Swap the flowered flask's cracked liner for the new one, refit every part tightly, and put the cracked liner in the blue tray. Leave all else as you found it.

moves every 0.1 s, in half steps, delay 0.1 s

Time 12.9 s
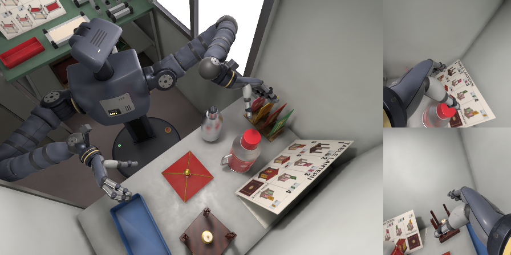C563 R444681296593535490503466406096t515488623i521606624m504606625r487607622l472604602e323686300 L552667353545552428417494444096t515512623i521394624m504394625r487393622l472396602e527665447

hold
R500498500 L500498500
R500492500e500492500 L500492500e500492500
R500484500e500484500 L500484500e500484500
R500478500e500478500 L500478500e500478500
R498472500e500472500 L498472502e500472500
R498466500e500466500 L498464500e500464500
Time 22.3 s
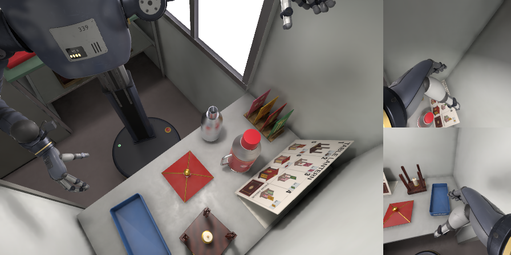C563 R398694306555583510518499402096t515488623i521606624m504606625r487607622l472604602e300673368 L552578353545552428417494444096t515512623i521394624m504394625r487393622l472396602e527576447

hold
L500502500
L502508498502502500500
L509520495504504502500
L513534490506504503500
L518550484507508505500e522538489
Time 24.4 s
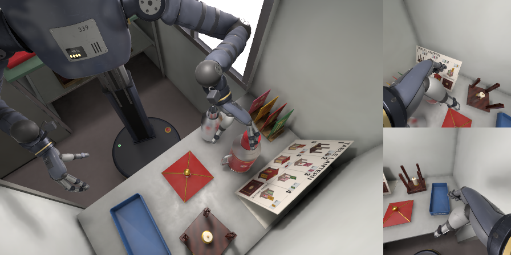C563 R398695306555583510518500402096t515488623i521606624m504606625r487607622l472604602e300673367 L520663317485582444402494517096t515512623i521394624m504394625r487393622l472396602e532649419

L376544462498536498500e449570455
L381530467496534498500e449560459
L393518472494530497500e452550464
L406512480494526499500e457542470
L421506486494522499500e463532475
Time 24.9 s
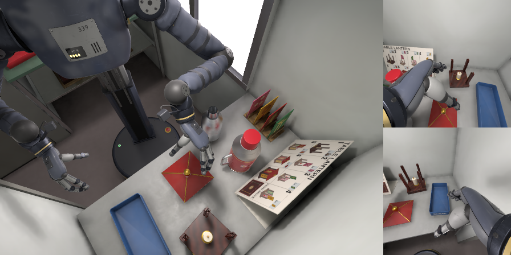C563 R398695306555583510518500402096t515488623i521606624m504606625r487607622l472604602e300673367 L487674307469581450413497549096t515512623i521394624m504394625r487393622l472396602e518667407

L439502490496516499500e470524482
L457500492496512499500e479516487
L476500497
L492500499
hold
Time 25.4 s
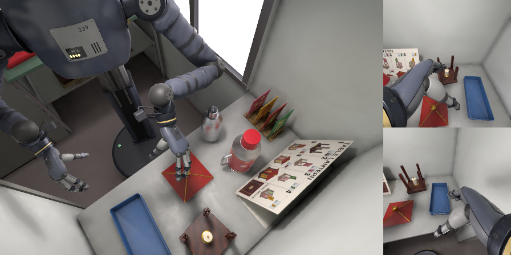C563 R398695306555583510518500402096t515488623i521606624m504606625r487607622l472604602e300673367 L471675304463580452420500561096t515512623i521394624m504394625r487393622l472396602e511673402

hold
hold
B500500502
B500500510
B500500521
R502500500 B500500531
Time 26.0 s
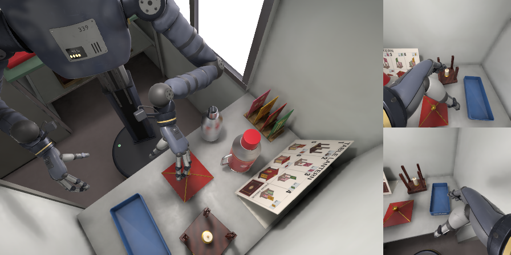C563 R399695306555583511519500402096t515488623i521606624m504606625r487607622l472604602e301673366 L472675305464580452420500560096t515512623i521394624m504394625r487393622l472396602e511673403

L504500502 B500500541
B500500550
B500500558
R502500500 B500500565
B500500570
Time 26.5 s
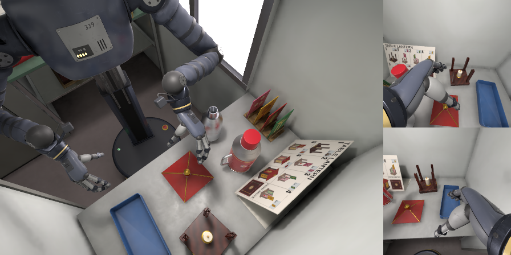C563 R417695307552583520535500406096t515488623i521606624m504606625r487607622l472604602e309673351 L489675318472580446411500546096t515512623i521394624m504394625r487393622l472396602e511673421

L502500502 B500500574
B500500577
R500498502 B500500579
B500500579
B500500578
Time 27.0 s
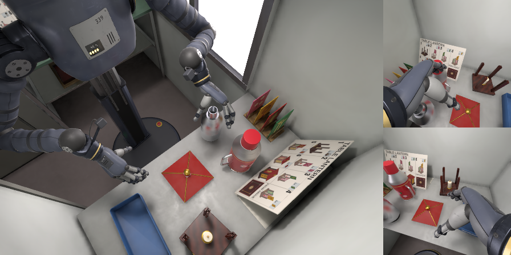C563 R443695315545583532558500418096t515488623i521606624m504606625r487607622l472604602e331673327 L510675344486580441402500522096t515512623i521394624m504394625r487393622l472396602e504673453

R500500500 B500500575
B500500570
B500500563
B500500556
L498498498 B500500549
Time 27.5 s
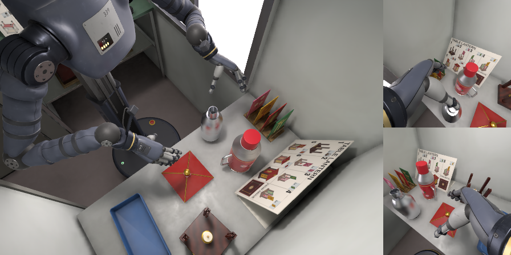C563 R470695332534583544579500439096t515488623i521606624m504606625r487607622l472604602e356673312 L525675380505580440400500492096t515512623i521394624m504394625r487393622l472396602e489673479

B500500540
R498500498 B500500530
B500500519
R498500498 L500500498 B500500509
L501500496 B507500501
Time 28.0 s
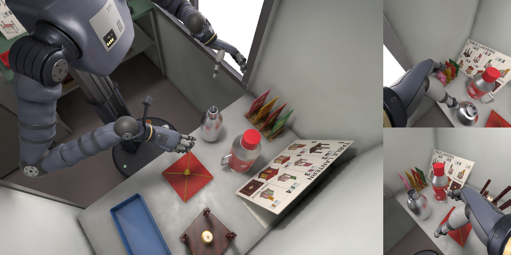C563 R480695342527583548587500450096t515488623i521606624m504606625r487607622l472604602e370673306 L528675397513580441402500478096t515512623i521394624m504394625r487393622l472396602e479673491

B521500499
L504502497 B534500499
B538500500
B532500499
R500500500 B517500499
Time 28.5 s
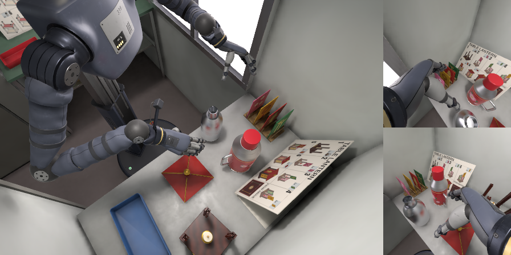C563 R489694339527583548587500451096t515488623i521606624m504606625r487607622l472604602e382673302 L537674394514580441403500478096t515512623i521394624m504394625r487393622l472396602e490673486

B504500495
B499500484
B499500470
R496498499 B499500457
B500500446
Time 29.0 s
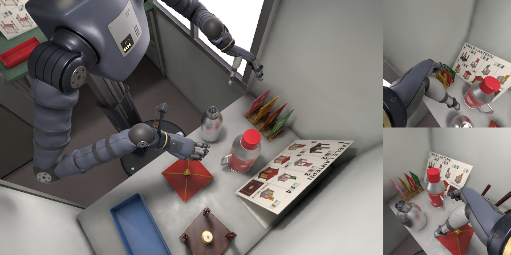C563 R491694334530583547585500447096t515488623i521606624m504606625r487607622l472604602e381673302 L541674387511579440402500482096t515512623i521394624m504394625r487393622l472396602e498673481

R513506492 L515508490 B501500437
L503502494500502500500 B500500431
L490496501 B500500427
B500500426
B500500427
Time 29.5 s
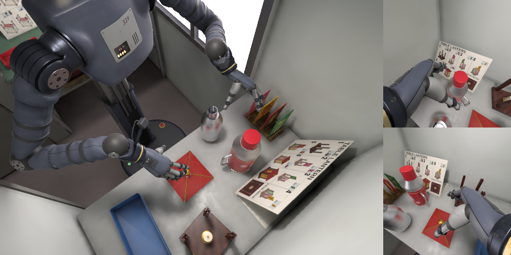C563 R473695316540583539570500428096t515488623i521606624m504606625r487607622l472604602e357673313 L535675355495580440400500507096t515512623i521394624m504394625r487393622l472396602e514673459

B499500431
B500500437
B500500446
B500500456
L498498504 B500500468
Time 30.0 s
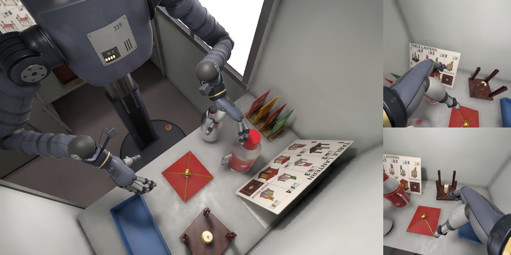C563 R449695305548583528550500413096t515488623i521606624m504606625r487607622l472604602e336673331 L518675328481580443405500532096t515512623i521394624m504394625r487393622l472396602e524673433

B500500482
R504500501 L506500503
R506500503
hold
hold
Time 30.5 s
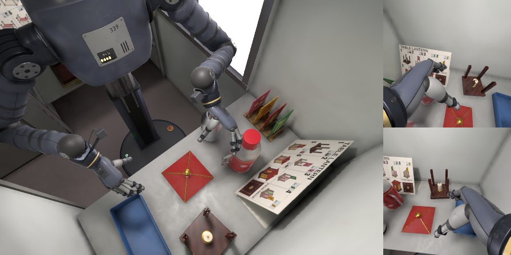C563 R442695304550583525544500410096t515488623i521606624m504606625r487607622l472604602e331673336 L513675322477580444407500537096t515512623i521394624m504394625r487393622l472396602e525673427

hold
hold
hold
hold
Le492508499
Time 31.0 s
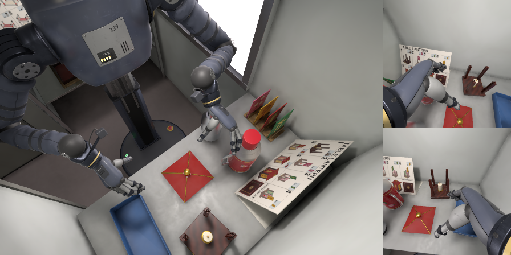C563 R442695304550583525544500410096t515488623i521606624m504606625r487607622l472604602e332673336 L513675322477580444407500537096t515512623i521394624m504394625r487393622l472396602e525673427

Le468526496
Le447540491
Le439542490
Le435540488
Le443532487
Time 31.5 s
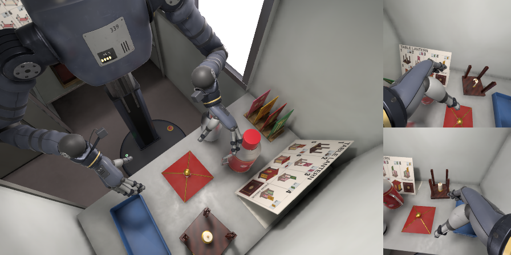C563 R443695304550583525544500410096t515488623i521606624m504606625r487607622l472604602e331673336 L513674322477580444407500538096t515512623i521394624m504394625r487393622l472396602e516680426

hold
hold
hold
hold
Ri501500500r500495501
Rm501500500r500472499l501485506
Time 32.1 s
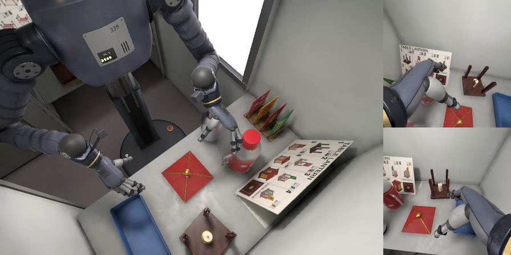C563 R443695304550583525544500410096t515488623i521606624m504606625r487607622l472604602e331673336 L513675322477580444407500537096t515512623i521394624m504394625r487393622l472396602e509684424

Ri502500500m502500500r501440477l505454502
Rr502443452l507437477
Rr505469448l506455454
Rr502494469l504484459
Rr500500490l501500481
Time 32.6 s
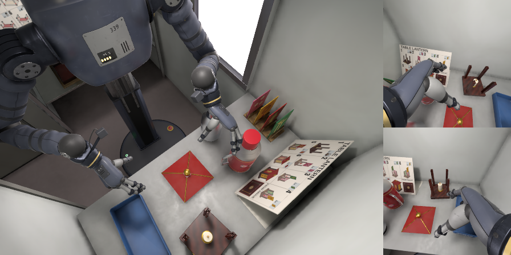C563 R443695304550583525544500410096t515488623i523606624m506606625r490540572l478537572e331673336 L513675322477580444407500537096t515512623i521394624m504394625r487393622l472396602e509684424

Rr500500498l500501494
R510498503t500501500i500499500m500498500r500500499 L507500507500498500500
R537496513500496500500 L525502521500490500500
R564494522500494500500l501500499 L548506536502480500500
R589490529500492500500 L568508551502472500500
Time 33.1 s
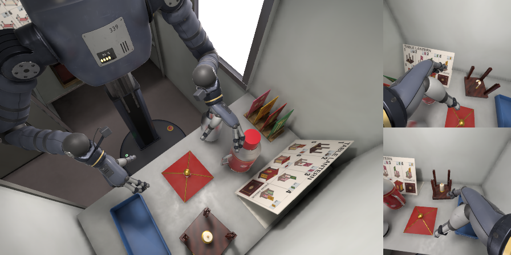C563 R448694306549583526546500411096t515488623i523604624m506605625r490540566l478539560e335675336 L517675325480580443405500532096t515512623i521394624m504394625r487393622l472396602e509684426

R603488533500490500500t501500500 L581510559504468501500
R606488536500490500500 L583510561504468501500
R604488535500490500500 L581510561502468500500
R602488535500490498500t499500500 L581510563502466500500e503490539
R604488535500492498500 L581510563504466499500e506490533
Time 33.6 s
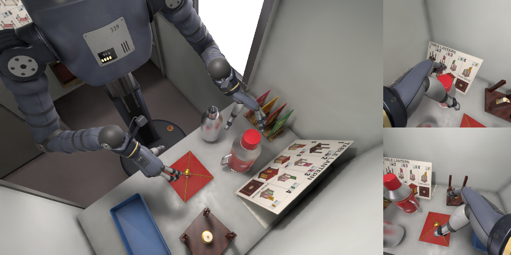C563 R475691315547583530554500416096t516489623i523604624m506605625r490540566l479539560e364687332 L539678341497581441400499503096t515512623i521394624m504394625r487393622l472396602e508683436

R606490536500492500500e603500485 L581512561504468499500e505492527
R606490536500490500500e594482458 L581512561504468501500e503494521
R605490534500490498500e586466438 L583512559504466501500e504494517
R603490533500490498500e587460447 L579514558504466499500e504494513
R603490533500490498500e594466478 L576514556502468498500e505496509
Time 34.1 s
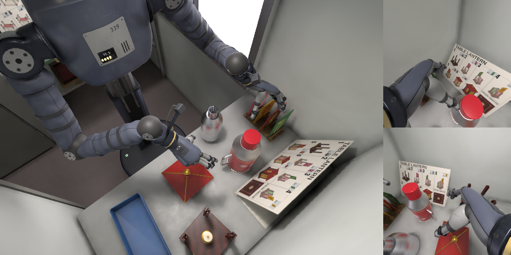C563 R505689324544583534561500421096t515489623i523605624m506605625r490540566l479539560e392684324 L563681358515583446404499472096t515512623i521394624m504394625r487393622l472396602e510681444

R604490535502492498500e596472506 L570514551502472500500e503496504
R604490537502492498500e594464508 L555516541502476500500e504498501
R604492535500490500500e590446487 L535514529502484498500
R603494533500490500500e588430473 L515506512
R591496528500492498500e579428478 L502500500
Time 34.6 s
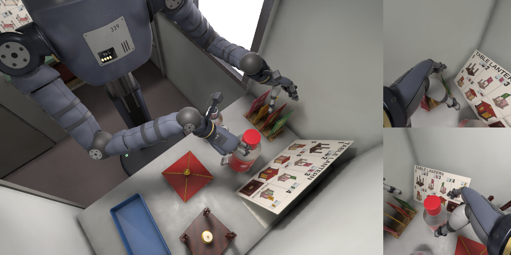C563 R531687333541583538568500426096t515489623i523605624m506605625r490540566l479539560e418673321 L578685368525584451411500453096t515512623i521394624m504394625r487393622l472396602e511680445

R570502521e560442489
R547504514502498498500e539460497
R521502507502498498500
hold
hold
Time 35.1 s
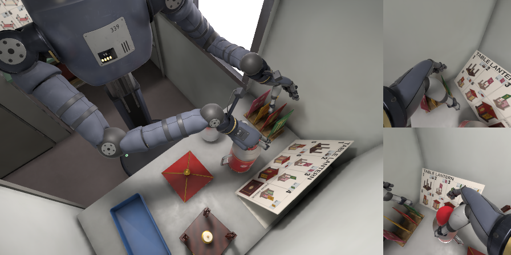C563 R548687339540582541571500430096t515489623i523605624m506605625r490540566l479539560e432660318 L578685368526584452412500453096t515512623i521394624m504394625r487393622l472396602e511680445

hold
hold
hold
hold
hold
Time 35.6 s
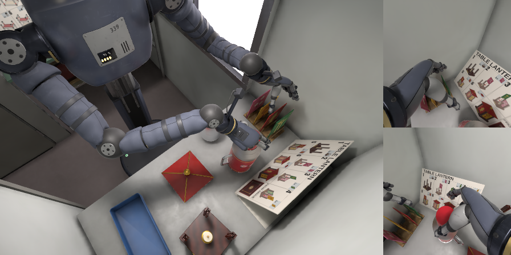C563 R547687338540582541571500430096t515489623i523605624m506605625r490540566l479539560e432660318 L578685368526584452412500453096t515512623i521394624m504394625r487393622l472396602e511680445

hold
hold
L500500500
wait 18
R500520500t500511501i501490501m500493500e499496496
R500540500t500516501i501484501m500488500e497494492
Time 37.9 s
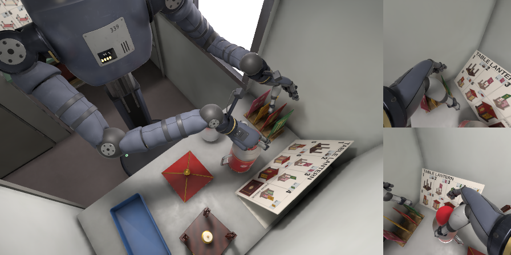C563 R547687338540582541571500430096t515489623i523605624m506605625r490540566l479539560e432660318 L578685368526584452412500453096t515512623i521394624m504394625r487393622l472396602e511680445

R500546500t500515501i500486501m500488500e499492490
R500540500t500512500i500488500m500488500e501492490
R498528500t500512500i500489500m500488500e501492492
R498518500t500506500i500491500m501488500e501494494
R498508500i500499500m501500500e501496496
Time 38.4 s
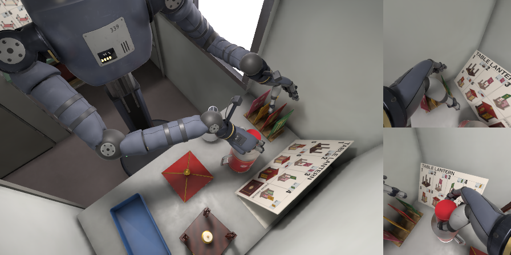C563 R548697338540582541571500430064t515508624i524585626m506588625r490540566l479539560e432658315 L578685368526584452412500453096t515512623i521394624m504394625r487393622l472396602e511680445

R498506500t500512499i499497499m500498499r500500498l500500498
Rt500520498i499494499m499495499r500500497l500500497
Rt500522497i499491499m499492498
Rt500522497i499488499m500489498r500500497l501500497
Rr500500497
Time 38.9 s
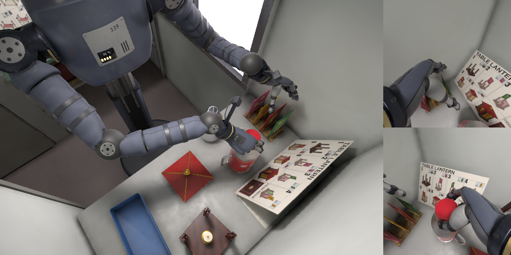C563 R547698339540582541571500430059t516511624i524583625m506586625r490540564l479539558e432657315 L578685368526584452412500453096t515512623i521394624m504394625r487393622l472396602e511680445

R500496498l501501498 Lt500496501i500504501m500504500r500504500l500503502
R500476498500504500500m500490499r500500497l500500498e506478485 Lm500505500r500505500
R500450498500506500500e512454469 Lt500496501i500506501m500505500r500505500l500503502
R498436500500508500500r500500497l500500498e515440464 Lt500494500i500506500m500505500r500505500l500504502
R496434499500508500500e512438465 Lt500495500m500505500r500505500
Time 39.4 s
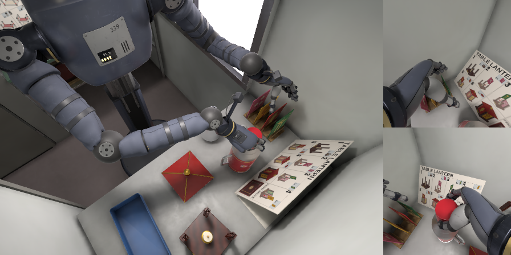C563 R548691338541582539569500427058t515511624i524583625m506585625r491540559l479539554e433653312 L578685368526584452412500453092t515507624i521401626m504399625r488399622l472399604e511680445

R492442497500508500500e505456474 Lt500490502i500504501m500503500l500503501
R483456488500508500500r499501499l500501499e492488483 L498500500t500499500i500499500m500502500l501500500
R460484469500510500500 L493500493504508501500i500499500l500501500
R436514449500512500500 L486498484508518499500
R423532438500512500500r500501499l500501499 L479498477512526498500l500501500
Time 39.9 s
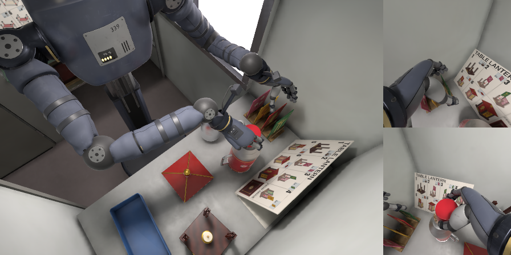C563 R541681333545582535562500421058t515511624i524583625m506585625r490541557l479541552e431645304 L577685368524585452410501457083t515502625i521403626m504403625r488403622l472403606e511680446

R420540433500514500500e422526460 L473498472514530498500l501501501
R422546436500514500500e422522466 L474498470516534498500
R425552440500514500500t502521497r500502499e421524474 L476500471516534498500l500501501
R427554440502514500500e422526480 L475500473514534498500l500499500
R427554440502514500500e421524484 L473500472514534498500
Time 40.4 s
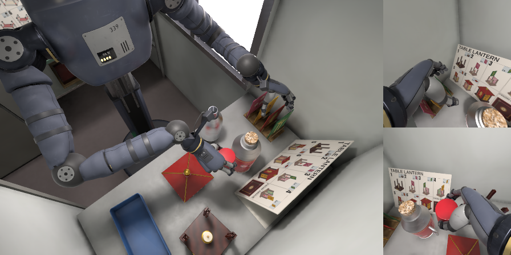C563 R520693316550582529551499414058t515511624i524583625m506585625r490543556l478541551e410653295 L570685360513591460401508486084t515503624i521403626m504404625r488403622l473404607e516676447

R425556440500514500500e423522490 L473500472517534496500
R427560440500516500500e426520497 L474500470517534496500
R429562443500516500500e429520501 L474500470514534498500
R431564443500514502500e433518504 L474502470514534500500
R432568445500514502500e438518508 L473502472516534498500
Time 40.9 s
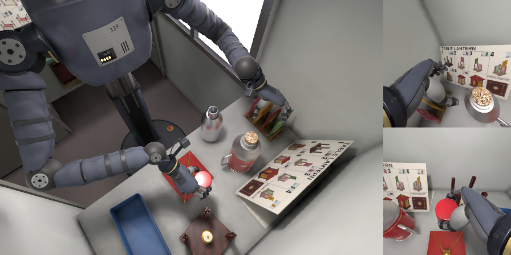C563 R502708301553582522539500408058t515511624i524583625m506585625r490543556l478541551e389659293 L563685354505595470402510516084t515503624i521403626m504404625r488403622l473404607e522672447

R434572447500516500500e444518511 L474500470516534498500
R438576450500516500500e452520516 L474502470514534498500
R440580452500514500500e459522521 L474502470514534498500
R445584455500514500500e469524524 L474504470514534498500
R451588459498516500500e480530530 L473504472516534498500
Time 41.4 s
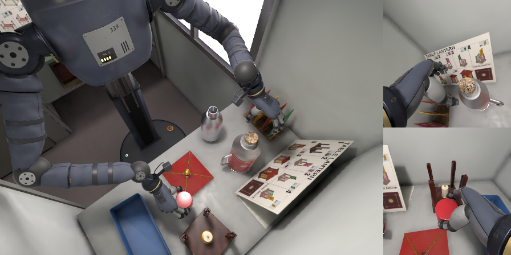C563 R484728287555582515526500403058t515511624i524583625m506585625r490543556l478541551e375664297 L555686346500599484413508548084t515503624i521403626m504404625r488403622l473404607e528668442

R460592469498516500500e495536536 L473506472516534498500
R471592478500514500500e509538539 L475506473514532498500
R485576490500512500500e518534537 L480508479510526499500
R494556497500508500500t503522497m499489498 L488508486506518499500
R500538500500506500500 L495506495504508499500
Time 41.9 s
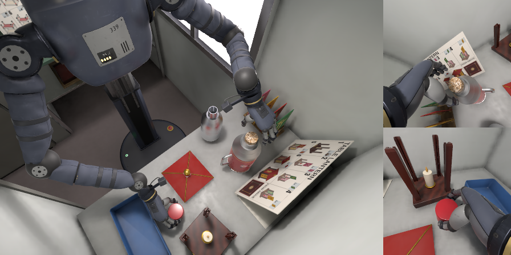C563 R474752279557582508514500401058t515511624i524583625m506585625r490543556l478541551e374673306 L548688339500600498431501572084t515503624i521403626m504404625r488403622l473404607e532665435

R500526502
R500512500498502500500
hold
hold
hold
Rt500516498i499492500m500493499 L498514498t500496500i500503500m500504500r500504500l499504502
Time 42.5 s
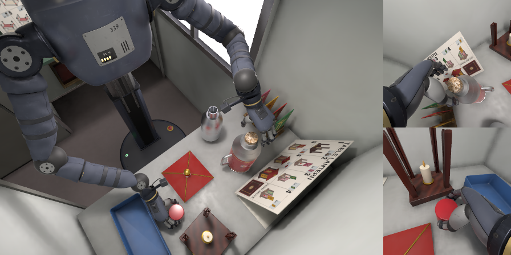C563 R474758279557582506511500401058t516511624i524583625m506585625r490543556l478541551e377676310 L548689339500600500433500575084t515503624i521403626m504404625r488403622l473404607e532665434

Rt500506500i500497500m500497500 L498530498t500488500i500511500m500512500r500512500l500511503
Rt500499500i500501500m500501500 L498534498t500488500i500511500m500512500r500512500l500512502
Rt500498500i500502500m500502500 L500528498t500489500i500510500m500512500r500512500l500511500
Rt500497500i500503500m500503500 L500520500t500489500i500511500m500512500r500512500l499507499
Rt500496500i500504500m500504500 L500514500t499490500i500511500m500512500r500512500l499509499
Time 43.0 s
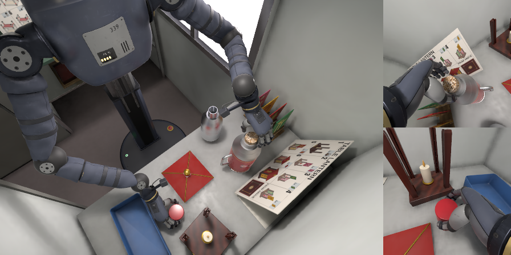C563 R474758279557582506511500401062t517509624i524585625m506587625r490543556l478541551e377676310 L548695338500600500433500575059t516490624i521415626m504417625r488416622l473419610e530667435

Rt499488500i500511500m500511500r500498504l500500503 Lt500490500i500512500m500512500r500512500l500510500
Rt499484500i499513501m500515500r500499503l500499503 Lt500503500i500506500m500505500r500505500l500505500
Rm500510500r500498507l501498506 Lt500494499i500504499m500502499r500504500l500502500
Ri500506499r500499504l500499503 Lt502476494i500511497m500505497
Ri500502499r500500504l500500503 Lt503460487i499519495m500509497
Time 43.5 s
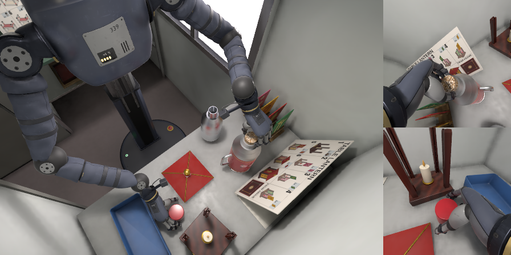C563 R474758279557582506511500401091t515494625i524599626m506600625r490542559l478541554e377676310 L548697338500600500433500575043t515485625i521426626m504428626r488430622l472429609e530668435

Rr500500502l500500502 Lt504457484i499522493m500512496
Rr500500502 Lt504458484i499525493m501515496r500501500l500502500
R500500500r500500502 L502496496505500505500i499526492r500502500l500503500
Rr500500502l500500501 L505492495509500509500
Rr500499501 L505492495513500512500m501516495
